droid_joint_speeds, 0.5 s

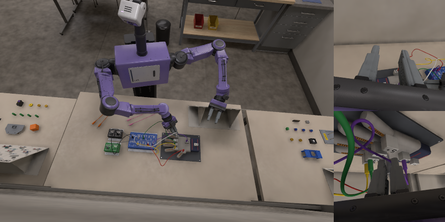R joints 94 1 65 99 23 66 -106, 480 153 900, 60 35 -72, -50 86 0, 10. L joints 68 107 106 123 -16 -20 116, 514 351 1118, 81 -54 -24, -55 -83 0, 36. Torso joints 766. Base. Camera 837 -43 1960, -45 14 -88, 20 98 6

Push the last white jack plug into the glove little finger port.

[-0.03, -0.02, -0.02, -0.03, -0.03, -0.02, 0.02, 1.00, 0.00, 0.00, 0.00, 0.00, 0.00, 0.00, 0.00, 0.62, 0.000, 0.000, 0.000, 0.000]
